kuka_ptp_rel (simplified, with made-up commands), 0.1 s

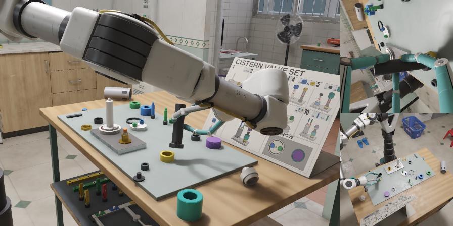R joints 52 79 -74 67 -30 90 -72, 449 -409 928, -2 87 -49, -72 -35 -60, 31, tips 0 -22 198, 16 8 199, -23 13 199. Torso joints 344. Base. Camera -204 -1025 1240, 66 68 -31, 72 -69 3

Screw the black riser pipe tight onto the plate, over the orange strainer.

PTP_REL {A1 -1.97, A2 -0.70, A3 -0.28, A4 0.70, A5 3.12, A6 -1.01, A7 -4.89}
GRIP(16.2)
